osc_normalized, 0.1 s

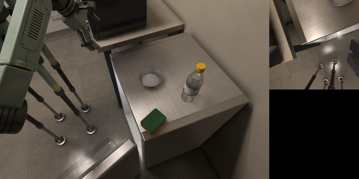R 221 463 1095, -13 42 -90, 89 -35 -29, 120. Camera 790 441 1491, -54 15 -83, 34 94 -6

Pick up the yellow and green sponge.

[0.125, 0.068, -0.024, 0.038, 0.009, 0.103, -1.00]
